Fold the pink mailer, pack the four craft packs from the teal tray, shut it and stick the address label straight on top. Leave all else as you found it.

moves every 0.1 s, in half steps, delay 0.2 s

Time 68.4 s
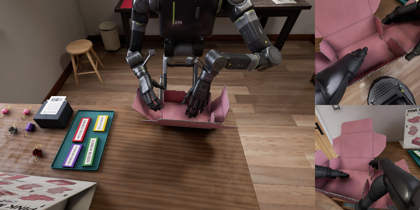C548 R502648398569570481484489402096t515478618i521613620m504614621r488615617l473609599e457656497 L535658409471585545518459589030t555396575i527356597m504347602r482355597l460378586e626625436

R505468465531504512500t499501500l499506495
R502464453534496509500t500501500 Lr497503503
R501470449534488506500
R501486458531488506500 Lr497504504
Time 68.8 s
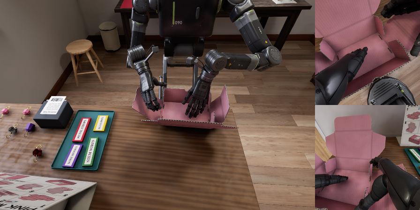C548 R502642394563577490478505403096t515471613i521620615m504620616r488621613l472616593e459655480 L535658409471585545518459589030t555396575i527356597m505347602r482355597l460378586e626625436

R502500473523490506500t500499500 Lr497503504
R502502487511496503500
hold
R500502497500500500500 Lr497502502
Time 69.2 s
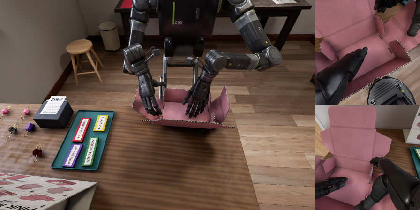C548 R503639387560580510484524404096t515474615i521621615m504621616r487621612l472618592e459647460 L535658408471585545518459589030t555396575i527356597m505347603r482356597l460378586e626625436

hold
Lm494514513
R501508499
R504516499 Lr498502502
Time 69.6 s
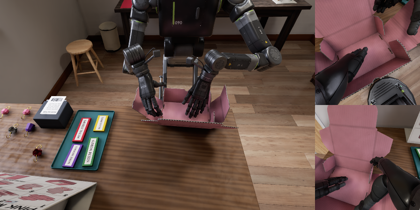C548 R503639386559580513485526405096t515472614i521621615m504621616r487621612l472618592e459646459 L535658408472585545518459589030t555396575i527356597m505347603r482355598l460378586e626625436

R506520503
R504520507 Lr498502502
R502518523496500501500 Lm494514513
R503518538490500501500 Lm494514512
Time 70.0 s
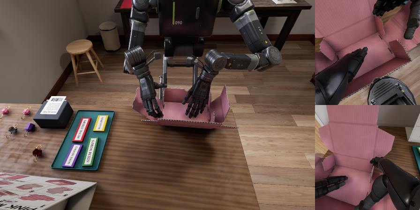C548 R504642387559580512485526405096t515472614i521621615m504621615r487621612l472618592e459648461 L535658409472585545518459589030t555396575i527356597m505347602r482355597l460378586e626625436

R505518545484500501500
R505520545483500502500
R506526541482500504500 Lm493514512
R505530534479500504500i499499501
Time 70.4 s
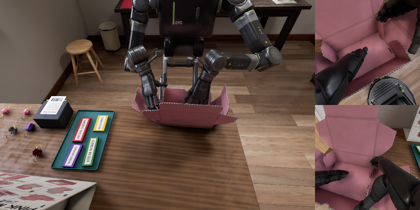C548 R504645394558581507485519403096t515472614i522621614m504621615r487621612l472618592e458652471 L535658409472585545518459589030t555396575i527356597m505347602r482355597l460378586e626625436

R502528523479500504500 Lm493514513
R501524510479500504500i498498501
R501520501479500504500
R501518499479500504500t500503502i498495503m501498502r500498502l500497502 Lr498502503
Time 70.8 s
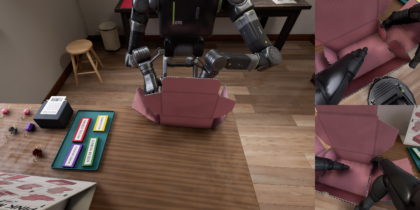C548 R505651401555583492484501401096t515472614i522622615m504621615r487621612l472618592e456655488 L535658409472585545518459589030t555396575i527356597m505347602r482355597l460378586e626625436

R499512496486500503500t499503501i499498501m501500500r500494504l500495505
R496506490t498507503i500496502m501499500
R496504484 Lr498501502
R495504483 Lr498502502
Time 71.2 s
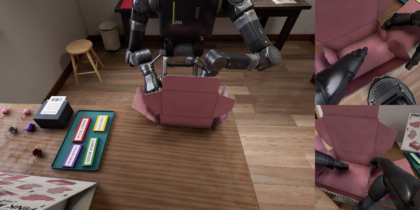C548 R505652402554582482485488402096t519473614i521619616m504621616r488618615l472614595e456656497 L535658409472585545518459589030t555396575i527356597m505346601r482354597l460378586e626625436

R495504486t496507504m500499501 Lm492515514
R495502486i499498501r500499501l500499501
R495502486 Lr499501501
R495502486
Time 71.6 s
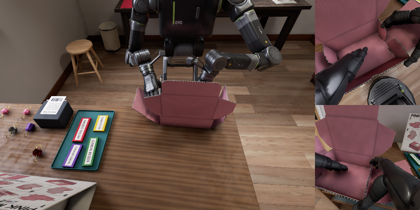C548 R504652400554582482484489402096t520475616i522617617m504620616r488616616l472613596e456655495 L535658409471585545518459589030t555396575i527356597m505347602r482356599l460378586e626625436

R496500490t498505502i499498501m501498501r500498501l500499501
Lr499501500
Ri499498501l500499501 Lr499501499
Rt500503501i499498501m501498501l500499501 Lr499500499
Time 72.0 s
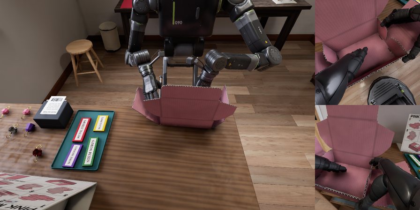C548 R503652398554582481485488402096t516479618i522616618m503619617r488614617l472612597e455655494 L535658408471585545518459589030t555396575i527356597m505347603r482356599l460378586e626625436

Rr500499501 Lr499500499
Ri499498501l500499501 Lr499500498
Rt500503501i499498501m501498501r500499501 Lm492513512r499499497
R500502494t500504502i499497502 Lr498498496
R500504494t500505502m501497501r500499500l500499500 Lm491513512r498497495
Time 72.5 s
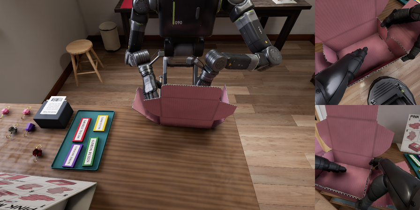C548 R503652398554582481484488402096t515482619i522614619m503617618r488613619l472610598e455655494 L535658408471585545518459589030t555396575i527356597m505347603r482356599l460378586e626625436

R500508494t500507503i499496502m500497502l500499501 Lr498497494
R500510494501500499500t500508502i499496501m500496502r500498501l500499501 Lr498497493
R500510494t500508502i499495501l500498501 Lm491514512r498496492
R500508492t500508502i498496502m501496502r500498501 Lr499496491
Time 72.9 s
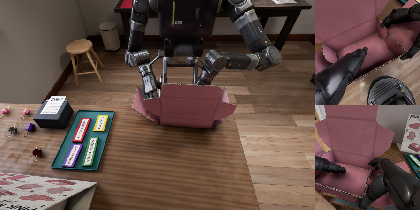C548 R503652398554582481484487402096t515485620i522611621m503616619r488611619l472609599e455655494 L535658409471585545518459589030t555396575i527356597m505346602r482355597l460378586e626625436

R500508492t500508502i498497502 Lr500500499
Rt500508502i498497502m501497502 Lm491515514r501502504
Rt500511503i498495502m501496502r500498501l500499501 Lr501503506
Rt500513503i498495502m502495502l500498502 Lm491516514r501502505
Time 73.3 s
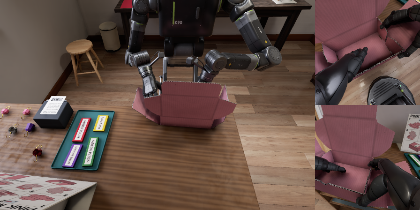C548 R503652397554582481484487402096t515490622i523607622m503613620r488610620l472606600e455655494 L535658409471584545518458589031t555396575i527356597m505346601r481350589l460378586e626625436

Rt500517504i498492503m502492504r500496501l500497503 Lm491516515r501502504
Rt500516503r500495501l500496503 Lr501503504
Rt500514503i498497501 Lm491516515r501502503
Rt500510502i498500500m502497501r500497500 L503524506r501502503
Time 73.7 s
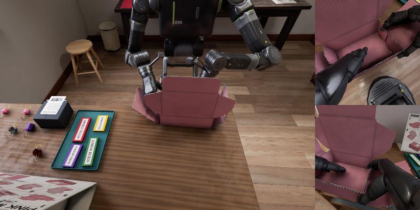C548 R503653398554582481484488402096t515492623i523601625m502609622r488608621l472605602e455655494 L535658409471584545518458589031t555396575i527356597m505346601r482353594l460378586e626625436

Rt500508502i498501500m502498501 L503510503m491517515
Rt500505501i498502499 L501492496
Rt500503501i498503499m502500500 L500476492520504498500r500502502
Rt500501501i498504499 L502464493r500499499
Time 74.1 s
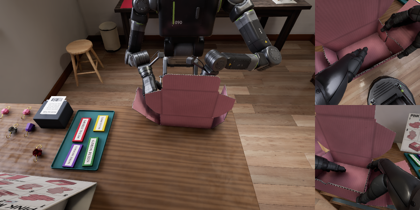C548 R503653398554582481484488402096t516492624i523599626m502607624r488602621l472601604e455655494 L535657409472584546518458589030t555396575i527356597m505346602r482354597l460378586e626625436

Rt500500501m501501500 L503442497m495511508
Rt500503501i498500500m501495501r500498500l500499500 L506420500507504499500m505491492r500500499
Rt500503500i498499500r500496500l500498501 L523404500501520496500m508485488
Rt500503501m501495501 L542398501496540493500m508486488
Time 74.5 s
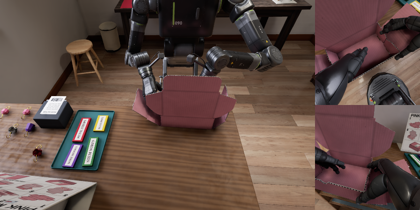C548 R503653397554582481484488402096t515491624i523602626m503608624r488602621l472600604e455655494 L535652407473581552519452586022t555396575i527356597m496362616r482355597l460378586e624621432

Rt499501500 L557394498492550491500m504493493e519426471
R501502501 L562398496490554493500e532410475
Ri499503499 L564424483482556501500e547426497
L569454467474556511500
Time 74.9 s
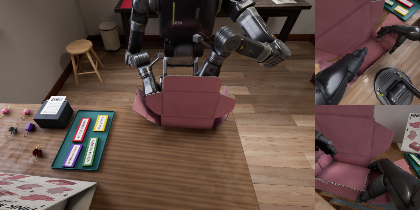C548 R503653397554582481484488402096t515492624i522599626m503606624r488598621l472597606e455655494 L544629407489583554536453580030t555396575i527356597m504348604r483355597l460378586e626609425

Rt501500500 L570476458470554521500
L570488452468552525500
L570492452468550525500
L570492452467550523500e542520543
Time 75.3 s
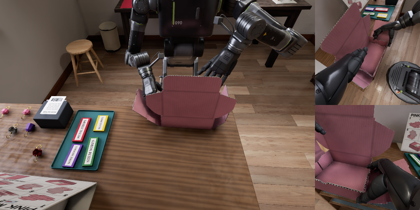C548 R503653397554582481484488402096t515491624i522599626m502607624r488598621l472597606e455655494 L558618401503592540568469566030t555396575i527356597m504346602r483355597l460378586e637600428

L570492452467550523500
L570494452467552523500
L570492452467552523500
L566494453468548525500
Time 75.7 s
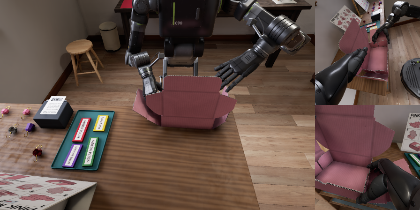C548 R503653397554582481484488402096t515491624i523599626m502607624r488598621l472597606e455656494 L573616390496598517591497541030t555396575i527356597m504346602r483355597l460378586e646603438

L543496470478532515500
L516500488491514505500
hold
hold
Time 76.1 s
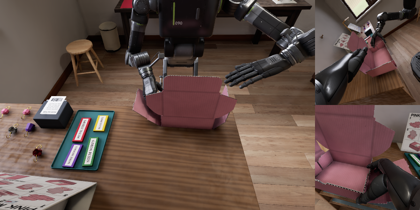C548 R503653397554582481484488402096t515491624i523599626m502606625r488598621l472597606e455656494 L585615381483599500598517510030t555396575i527356597m504346602r483355597l460378586e648605441

hold
L499498501
hold
Lt509506503i499504505m500502502
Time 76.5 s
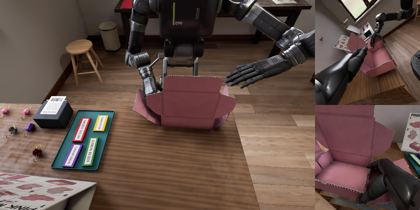C548 R503653397554582481484488402096t515490624i523599626m502606625r488598621l472597606e455656494 L586615380482598499598518507030t555396575i527356597m504346602r483355597l460378586e648605441

Lt522529518i497515514m500510509r501505505l500501501
Lt516559536i496524520m500526518r502514513l503503504
Lt484583545i496530520m500538519r504528520l507510511
Lt446585531m500532511l509513512
Lt449558514i498514507m500520505r503520510l508513511
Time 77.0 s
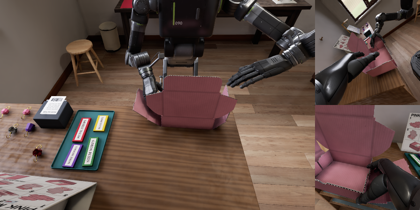C548 R503653397554582481484488402096t515490624i523599626m502606625r488598621l472597606e455656494 L586615380482598499598518507044t576424593i524371611m504359613r483361603l461379587e648605441

Lt468530499r501512505
Lt490512497l502505503
R499500499 Lt492502499i500502500m500504500r500506501l501504503
R497500486 L500506497499502504500i500502501m500504500r500505500l501503502
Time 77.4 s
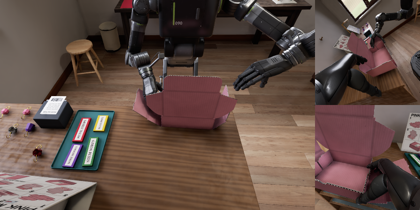C548 R503653397554582481484488402096t515490624i523599626m502606625r488598621l472597606e455656494 L586615380482598499598518507096t523507625i521394624m504392625r487390621l471393601e648605441

R495500469500498500500 L500512494500502508500t496495501m500502500r500502500l501501501
R494500459 L500516492501504513500i500502500m500505500r500505500l501502501
R492500457500496500500 L502516490501504513500t499492501i500501500m500502500r500506500l500504502
R491500459 L502516490500504514500t499497500i500501500r500501500l500499500
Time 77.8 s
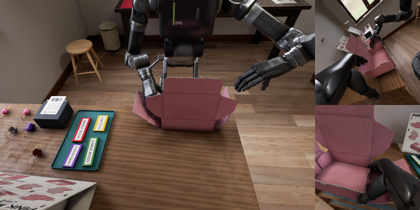C548 R503653393554582481485488402096t515490623i523599626m503605625r488598621l472597606e455655491 L586617379478598499597522506096t516508624i521398625m504396625r487396621l472397603e648606441

R492500460501498499500 L502516493498504513500t500495500i500504500m500505500r500504500l500502501
R492500460501498499500 L502516493500506511500t500496500r500505500l500505503
R494500462 L502516493500506511500t500495500i500505500m500506500r500507500
R496500479500498500500 L500516492500504514500t500495500i500503500m500505500r500505500l500506503
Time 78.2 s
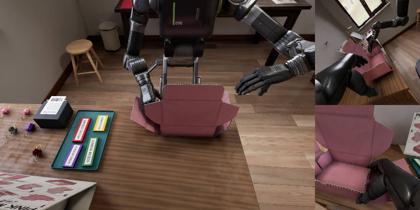C548 R502653385554582483487488402096t515490623i523599626m503605625r488598621l472597606e454654483 L586620377470595500595530503087t515502624i521401626m504400625r487400622l472399604e647609442

R499500499 L500516492500504514500t500495500i500505500m500507500r500505500l501507503
R500500511i498503499 L502516493501504513500t500495500i500509500r500505500l501507502
R500500514 L502516493500504511500t500496500i500510500m500506500r500505500l500504501
L502514493498504513500t500496500i501503500m500505500r500505500l500505500
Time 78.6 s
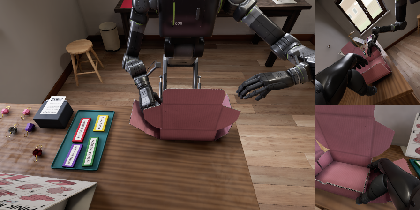C548 R501653380555582484489488401096t515490624i523599626m503606625r488598621l472597606e454653479 L586623375460592501592540499074t515496624i521407626m504408625r487408621l472407608e645612442

L502514493498504513500t500496500i501503500m500507500r500505500l500505500
L502516493501504513500t500496500i500504500r500505500l500505500
L499516493501506513500t500496500i500503500m499505500r500505500l500504500
L499510496t500496500i500504500m499504500r500505500
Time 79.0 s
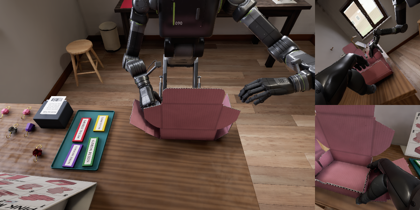C548 R501654382555582484489488401096t515490624i522600626m502606625r488598621l472597606e454653480 L587627374452588502588548497061t515491624i521415626m505415625r488415621l473415609e642615441

Lt500496500i500504500m500503500
Lt500494500
Lt500499500
hold
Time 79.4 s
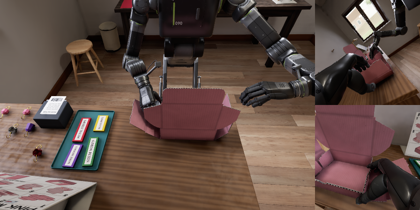C548 R501653382555582484489488401096t515490624i522600626m502606625r488598621l472597606e454653480 L587629372447585504585553495050t515486624i521421626m504421625r488421622l473419609e640617440

Lt500501500
hold
R499498504 L497496503
R497496506
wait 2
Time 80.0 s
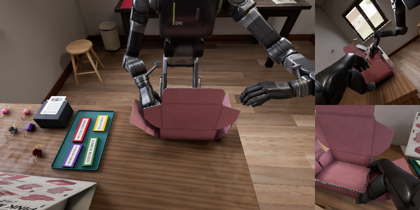C548 R501653382555582484489488401096t515490624i522600626m502606625r488598621l472597606e454653480 L587629373447585504585553495048t515485624i521422626m504421625r488421622l473419609e640617440

hold
R499498501 L491522503t500498500i500502500r500502500l500502500
R499500501 L484546501500498500500t500493499i500505499m500502499r500503500l500503500
R500502500 L480556502t500499500i500501500m500501500r500503500l500503500
R500502500 L477550502499498501500t500494499i500504499m500502500
